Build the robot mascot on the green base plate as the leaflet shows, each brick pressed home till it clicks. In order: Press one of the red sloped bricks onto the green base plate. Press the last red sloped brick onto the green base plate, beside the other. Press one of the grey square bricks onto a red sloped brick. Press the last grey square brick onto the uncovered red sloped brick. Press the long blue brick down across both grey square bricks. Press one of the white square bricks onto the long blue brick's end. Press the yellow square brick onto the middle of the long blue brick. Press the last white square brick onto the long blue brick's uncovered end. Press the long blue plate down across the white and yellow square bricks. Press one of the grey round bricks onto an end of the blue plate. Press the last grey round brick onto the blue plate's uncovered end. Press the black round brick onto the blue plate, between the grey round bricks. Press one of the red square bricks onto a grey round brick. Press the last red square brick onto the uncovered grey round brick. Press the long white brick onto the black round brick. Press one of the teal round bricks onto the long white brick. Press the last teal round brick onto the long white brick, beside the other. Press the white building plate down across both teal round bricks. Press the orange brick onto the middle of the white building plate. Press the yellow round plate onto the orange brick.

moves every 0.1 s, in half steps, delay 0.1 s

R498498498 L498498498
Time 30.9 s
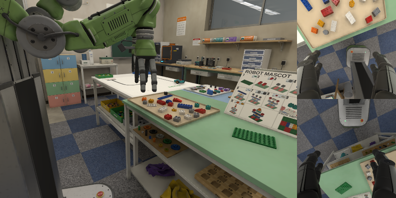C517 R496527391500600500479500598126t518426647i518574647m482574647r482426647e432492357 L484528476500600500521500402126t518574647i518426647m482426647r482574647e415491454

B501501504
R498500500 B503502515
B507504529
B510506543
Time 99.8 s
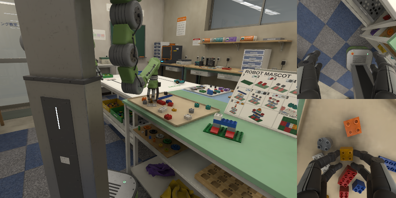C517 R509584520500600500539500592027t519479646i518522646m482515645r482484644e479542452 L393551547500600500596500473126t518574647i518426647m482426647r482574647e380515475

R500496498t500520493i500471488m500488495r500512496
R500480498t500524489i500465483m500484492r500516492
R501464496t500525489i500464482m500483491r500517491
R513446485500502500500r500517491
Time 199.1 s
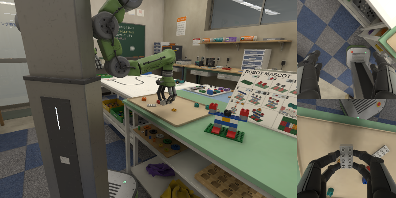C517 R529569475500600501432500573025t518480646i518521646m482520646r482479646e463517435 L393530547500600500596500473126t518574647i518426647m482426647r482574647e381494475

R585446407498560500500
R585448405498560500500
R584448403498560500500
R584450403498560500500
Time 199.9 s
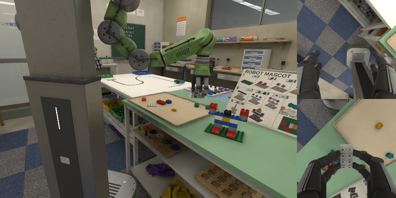C517 R564548436499600501511499599025t518480646i518521646m482520646r482479646e491508441 L393530547500600500596500473126t518574647i518426647m482426647r482574647e380493475

R588498421498552498500e588482470
R578508435498544498500
R567508447498536498500
R550508463500526498500
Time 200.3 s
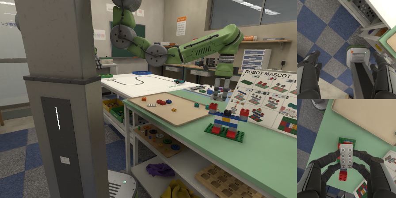C517 R585548419499600501550500587025t518480646i518521646m482520646r482479646e514503433 L393530547500600500596500473126t518574647i518426647m482426647r482574647e380494475

R534506475499516496500
R516502487
hold
R498500498
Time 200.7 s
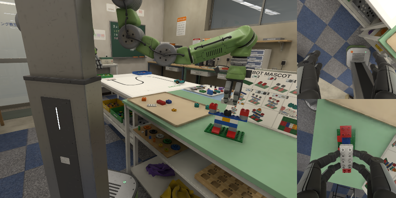C517 R591549415499600500558500581025t518480646i518521646m482520646r482479646e518503432 L393530547500600500596500473126t518574647i518426647m482426647r482574647e380494475

hold
R500502498
R500518498
R498534498500498500500
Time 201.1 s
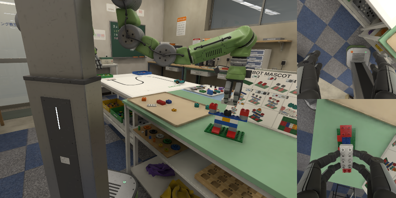C517 R591549414500600500558500581025t518480646i518521646m482520646r482479646e518503432 L393530547500600500596500473126t518574647i518426647m482426647r482574647e380494475

R498536500
R498526500
R498516500
R500508500
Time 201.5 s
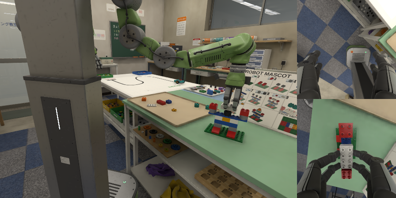C517 R591556414500600500557500582025t518480646i518521646m482520646r482479646e517506432 L393530547500600500596500473126t518574647i518426647m482426647r482574647e381494475

R498502502
R495502503
R492502502
R493500497
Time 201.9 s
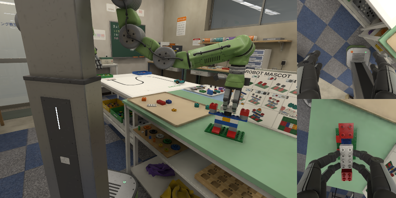C517 R591557415500600500557500582025t518480646i518521646m482520646r482479646e517506432 L393530547500600500596500473126t518574647i518426647m482426647r482574647e381494475

R494500493
R498502492
R501502496
R502502500
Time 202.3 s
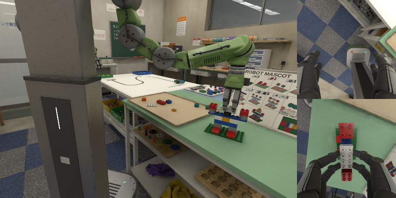C517 R591557414500600500557500582025t518480646i518521646m482520646r482479646e517506432 L393530547500600500596500473126t518574647i518426647m482426647r482574647e381494475

R502502502
R499502504
R496506503
R494510499
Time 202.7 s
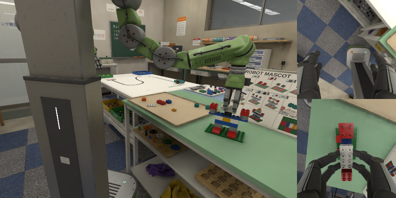C517 R591557414500600500557500582025t518480646i518521646m482520646r482479646e517506432 L393530547500600500596500473126t518574647i518426647m482426647r482574647e381494475

R494516499
R494522499
R492524500
R492528500
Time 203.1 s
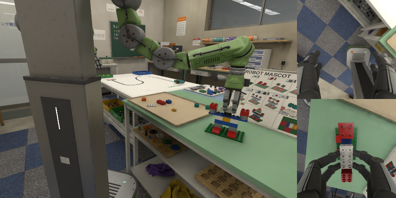C517 R591558415501600500557500582025t518480646i518521646m482520645r482479645e517507432 L393530547500600500596500473126t518574647i518426647m482426647r482574647e381494475

hold
Rt500517493i500474489m500474489r500525489 L502498500
R494518501t500506498i500491497m500490497r500509497
R496508501t500499500i500500501m500500501r500500501
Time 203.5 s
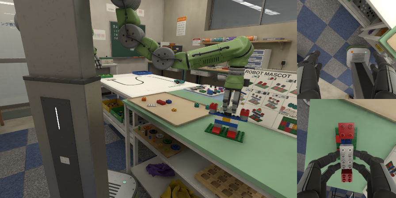C517 R591559414501600500557499582025t518480645i518521646m482521645r482479645e517507432 L392530547500600500596500473126t518574647i518426647m482426647r482574647e381494475

R498504498t500499500i500501500m500501500r500499500
R498500498t500498500i500501500m500501500r500499500
R498496498t500498500i500501500m500501500r500498500
Rt500495500i500504500m500505500r500495500
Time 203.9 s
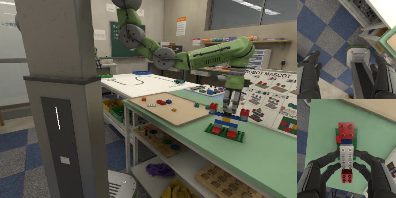C517 R591559414500600500557500582031t518477646i518524646m482523646r482477646e517507432 L393530547500600500596500473126t518574647i518426647m482426647r482574647e381494476

Rt500495500i500505500m500506500r500494500
hold
R498494500t500498501r500498501
R499478506
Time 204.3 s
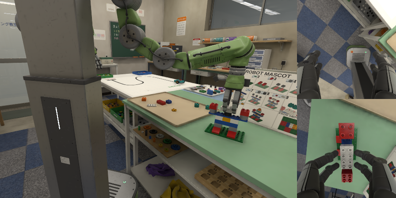C517 R591558414500600500557500582040t518472646i518528646m482529646r482471646e517506432 L393530547500600500596500473126t518574647i518426647m482426647r482574647e380494475

R499460516500496500500
R502458549500480500500
R507466584500464500500
R509484614500450500500
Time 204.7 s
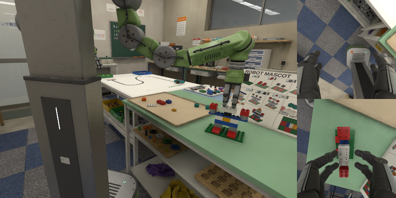C517 R592551422500600500549500587041t518471647i518529646m482529646r482471647e517504435 L393530547500600500596500473126t518574647i518426647m482426647r482574647e380494475

R511500631500442500500
R511518634500440500500
R513530632500440500500
R512544628502440500500
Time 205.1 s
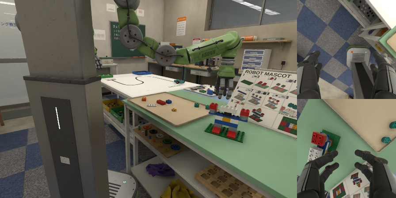C517 R594553449500600499510501599041t518472647i518529646m482529646r482471647e519504446 L393530547500600500596500473126t518574647i518426647m482426647r482574647e381494475

R511550624502442500500
R510554616502444500500
R508552607502446500500
R506544591504454497500
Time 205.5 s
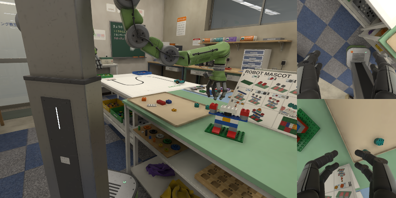C517 R597564474499600499468501595041t518472647i518529646m482529646r482471647e524504456 L393530547500600500596500473126t518574647i518426647m482426647r482574647e380494475

R506536576504464497500
R505526556502474498500
R504518538502484498500
R502510518
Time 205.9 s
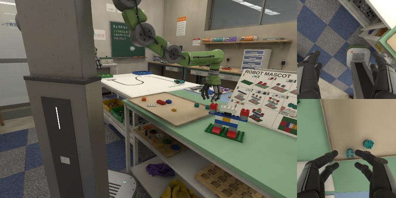C517 R598571489499600499447501585041t518472647i518529646m482529646r482471647e526502462 L393530547500600500596500473126t518574647i518426647m482426647r482574647e380494475

R499502504
hold
hold
hold
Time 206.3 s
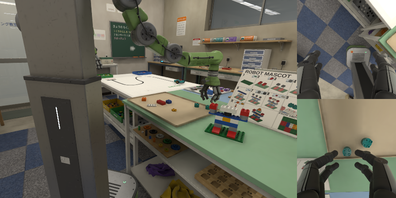C517 R598572491500600500445500583041t518472647i518529646m482529646r482471647e527502463 L393530547500600500596500473126t518574647i518426647m482426647r482574647e380494475

hold
R496520501500498500500t500505500i500496501m500496501r500505500
R494540501502496500500
R496546499t500505500i500496500m500495500r500505500
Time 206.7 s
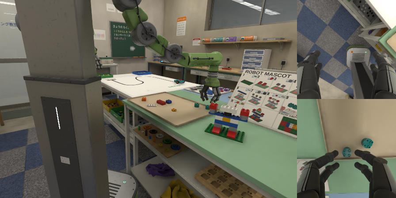C517 R598577491500600500444500583035t518475647i518527647m482527647r482475647e527502463 L393530547500600500596500473126t518574647i518426647m482426647r482574647e380494475

R498538498t500505500i500494500m500494500r500505500
R498528498t500505500i500494500m500494500r500505500
R498518498t500505500i500495500m500495500r500505500
R498508498t500505500i500494500m500494500r500505500
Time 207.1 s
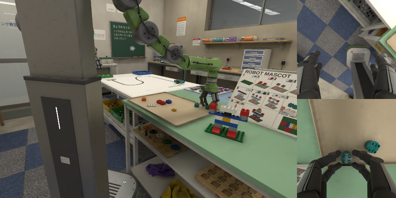C517 R598583491500600500444500583025t518481647i518521647m482521647r482479647e528503463 L393530547500600500596500473126t518574647i518426647m482426647r482574647e380494475

R498502498t500505500i500494500m500494500r500505500
Rt500505500i500495500m500494500r500505500
Rt500505500i500494500m500494500r500505500
Rt500505500i500494500m500494500r500505500
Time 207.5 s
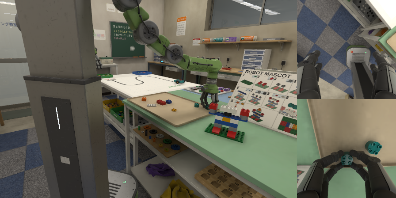C517 R598584491500600500444500583012t518487647i518515647m482514647r482486647e528503463 L393530547500600500596500473126t518574647i518426647m482426647r482574647e380494475

Rt501500500i500494500m500499500r500505500
Rt500502499i500497499m500496499r500503499
Rt500506497i500492496m500491496r500507497
R498496498t500510496i500488494m500486494r500512494
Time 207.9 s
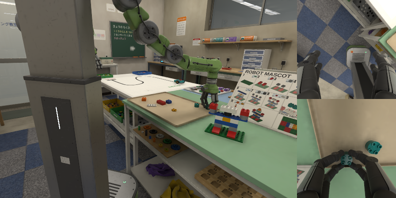C517 R598584491500600500444500583009t519488647i518512647m482513647r482487647e528503463 L393530547500600500596500473126t518574647i518426647m482426647r482574647e380494475

R498482498t500507497i500491496m500490496r500509496
R497462496m500491496
R495442485500496500500
R494426469500492500500t499505498i500491497m500490496r500510496
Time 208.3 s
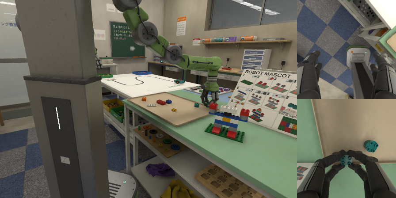C517 R598579491501600501443500582003t519491646i518510646m482511646r482488646e527503463 L393530547500600500596500473126t518574647i518426647m482426647r482574647e380494475

R489422439500488500500t499506497i500490495m500489495r500512495
R484424411498484502500t499507497i500489495m500487495r500513495
R480430394498482502500
R481436388498480502500
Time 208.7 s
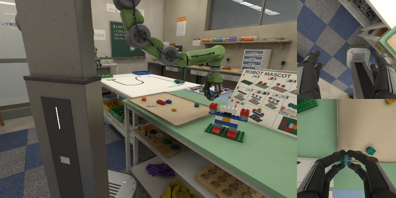C517 R595561474501600501434500575003t519491646i518509645m482510646r482488646e520505454 L393530547500600500596500473126t518574647i518426647m482426647r482574647e380493475

R482440383498480502500
R482444381498480502500
R479452380498482502500
R479460378498482502500
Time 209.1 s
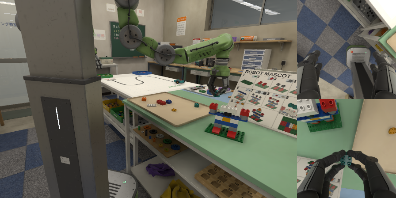C517 R592550450501600501425500566003t519491646i518509645m482510646r482488646e516502444 L393530547500600500596500473126t518574647i518426647m482426647r482574647e381494476

R480470382498482500500e486474460 Le500502500
R481480388498482500500
R482486404498486502500
R486490421498488502500
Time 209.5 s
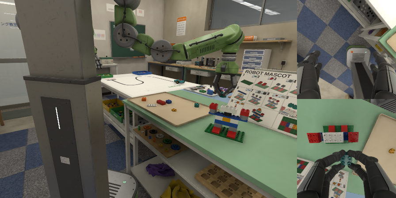C517 R588545427500600501417500556003t519491646i518509645m482510646r482488646e513498437 L393530547500600500596500473126t518574647i518426647m482426647r482574647e381494476

R490490441498492500500
R491494457t499504498i500493497m500492496r500509496
R493496477
hold
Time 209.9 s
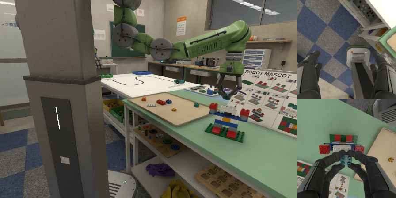C517 R587544418500600501415500553003t519491646i518510646m482511646r482488646e513497433 L393530547500600500596500473126t518574647i518426647m482426647r482574647e381494476

hold
hold
R498518500500498500500
R496536501500496500500
R496538501
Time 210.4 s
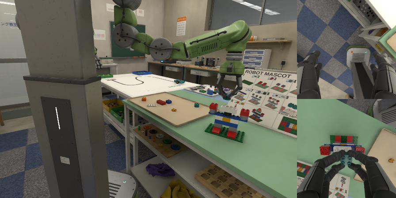C517 R587547418500600500415500552003t519490646i518510646m482511646r482488646e513499433 L393530547500600500596500473126t518574647i518426647m482426647r482574647e381494476

R498528500
R500516500
R500506502
R498500502
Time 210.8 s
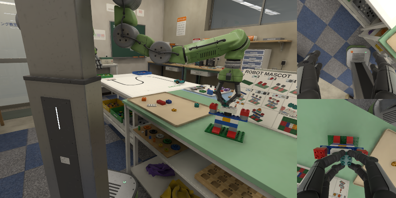C517 R587552418500600500414500552003t519491645i518510646m482511646r482488646e513501434 L393530547500600500596500473126t518574647i518426647m482426647r482574647e381494476

R495500503
R492500500
R491500498
R495500495
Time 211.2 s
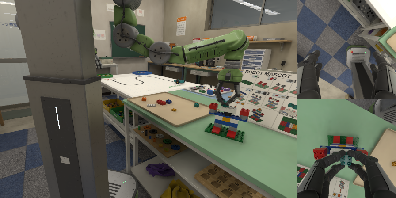C517 R586552418500600500414500552003t519491645i518510646m482511646r482488646e512501434 L393530547500600500596500473126t518574647i518426647m482426647r482574647e381494476

R499500494
R501500496
R504500497
R502500502t499506498i500491496m500490496r500510496
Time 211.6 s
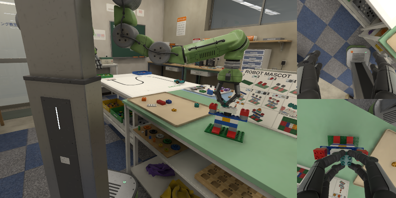C517 R586552418500600500414500552003t519491645i518510646m482511646r482488646e512501434 L393530547500600500596500473126t518574647i518426647m482426647r482574647e381494476

R499502504i500490496m500489496r500511496
R496504503t499507497i500489495m500487495r500513495
R496508501
R494514499
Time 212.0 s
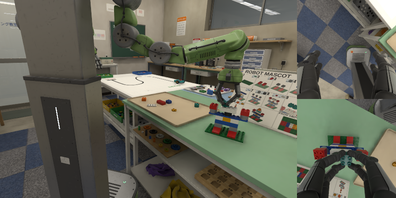C517 R587553418500600500414500552003t519491646i518510645m482510646r482488646e512501434 L393530547500600500596500473126t518574647i518426647m482426647r482574647e381494476

R494520499
R494524499500500502500
R494522501
R494524501
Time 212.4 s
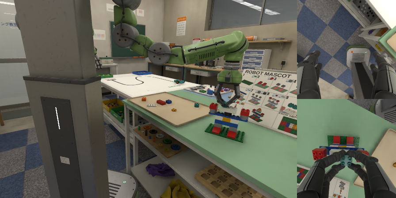C517 R587554418501600500414501551002t519491645i518509645m482510646r482489646e512502434 L392530547500600500596500473126t518574647i518426647m482426647r482574647e381494476

R494522501i500490496m500489495r500512495
R496512501t499500500i500497499m500496498r500505498
R498504500500500502500t499489501i500510501m500509500r500492500
R498500498t499481501i500519502m500518501r500484501
